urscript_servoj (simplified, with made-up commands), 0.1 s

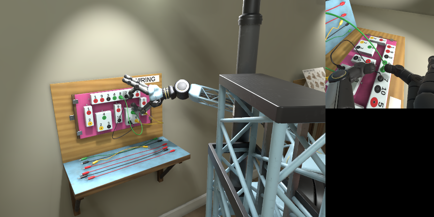R joints -67 88 102 91 -48 31 -48, -469 694 1049, -98 4 -21, -22 -14 97, 21, tips 0 -23 157, 30 125 157, 0 21 160, -30 125 157. Torso joints 341. Base. Camera -314 -413 1342, 1 96 -29, 100 -2 -1
servoj([-1.1729, 1.5300, 1.7819, 1.5799, -0.8361, 0.5345, -0.8371])
rq_move(220)
set_thumb([0.000, -0.023, 0.157])
set_index([0.030, 0.125, 0.157])
set_middle([0.000, 0.021, 0.160])
set_ring([-0.030, 0.125, 0.157])
set_torso([0.341])
set_base([0.000, 0.000, 0.0000])

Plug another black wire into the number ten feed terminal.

servoj([-1.1760, 1.5265, 1.7790, 1.5813, -0.8367, 0.5288, -0.8334])
rq_move(221)
set_index([0.030, 0.125, 0.156])
set_ring([-0.030, 0.124, 0.158])
set_base([0.000, 0.000, -0.0028])
